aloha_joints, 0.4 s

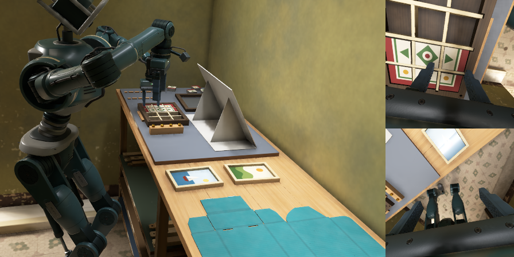R joints 117 35 -86 102 -64 103 -109, 398 -126 1175, 0 0 -100, 0 -100 0, 110. L joints 64 106 -79 130 -93 75 -44, 265 426 933, 0 0 -100, -93 -36 0, 59. Torso joints 410. Base. Camera 620 -1411 1590, -7 92 -38, 99 11 8
[1.122, 1.843, -1.370, 2.265, -1.629, 1.314, -0.766, 0.54, 2.039, 0.619, -1.508, 1.786, -1.116, 1.802, -1.905, 1.00, 0.410, 0.000, 0.000, 0.000]

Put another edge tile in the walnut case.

[1.122, 1.843, -1.370, 2.264, -1.629, 1.314, -0.767, 0.54, 2.039, 0.618, -1.508, 1.786, -1.116, 1.803, -1.905, 1.00, 0.410, -0.036, 0.055, -0.099]
